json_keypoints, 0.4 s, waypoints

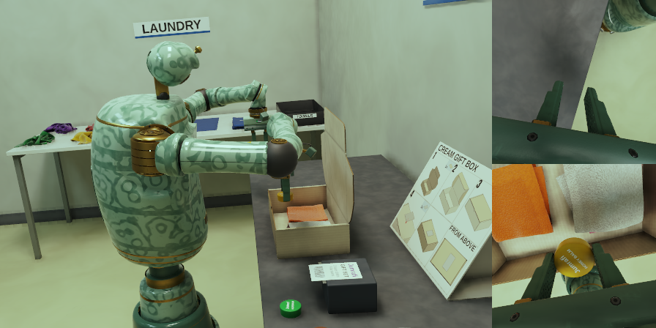R 405 -8 136, -1 -1 -100, 0 -100 1, 48. L 348 353 198, 0 -1 -100, -100 0 0, 30. Base. Camera 300 -1398 638, -1 96 -27, 100 -2 -8
{"right": {"points": [405.5, -6.2, 255.7, 404.6, 26.2, 135.3, 404.7, -41.7, 136.2]}, "left": {"points": [348.5, 353.8, 317.9, 323.6, 352.9, 197.9, 373.2, 352.8, 197.9]}, "base": [0.0, 0.0, 0.000]}

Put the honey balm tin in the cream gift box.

{"right": {"points": [396.6, 62.5, 247.1, 396.0, 92.8, 126.9, 396.1, 30.7, 127.3]}, "left": {"points": [348.1, 353.8, 317.8, 323.2, 352.8, 197.8, 372.8, 352.7, 197.8]}, "base": [0.0, 0.1, 0.000]}
